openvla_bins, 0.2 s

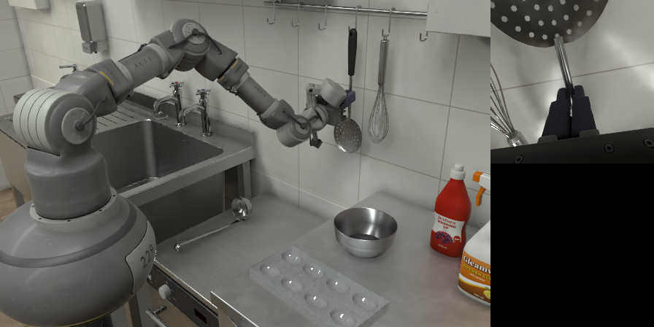R 284 -184 1313, 72 -46 51, -67 -28 69, 8. Camera 1586, -5 -91 -42

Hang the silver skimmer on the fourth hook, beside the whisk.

128 128 128 128 128 128 120
